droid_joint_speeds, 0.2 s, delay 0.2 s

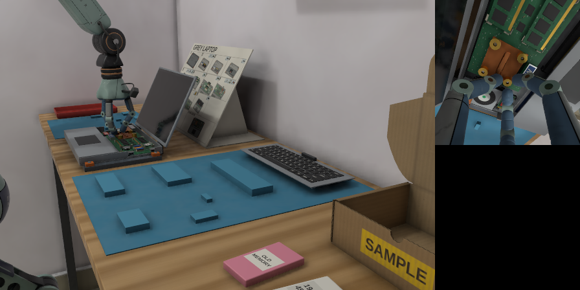R joints -9 10 124 -3 36 -166, 358 59 39, 0 -1 -100, -100 5 0, 17, tips 0 -17 146, 14 8 147, -14 8 146. Torso joints 210. Base. Camera 99 -1183 345, 41 87 -28, 90 -43 -2

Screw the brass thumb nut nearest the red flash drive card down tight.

[0.00, 0.01, 0.00, 0.00, -0.01, 0.00, 0.96, 0.000, -0.010, 0.002, 0.007, 0.005, -0.003, 0.016, -0.013, 0.001, 0.000, 0.000, 0.000, 0.00]
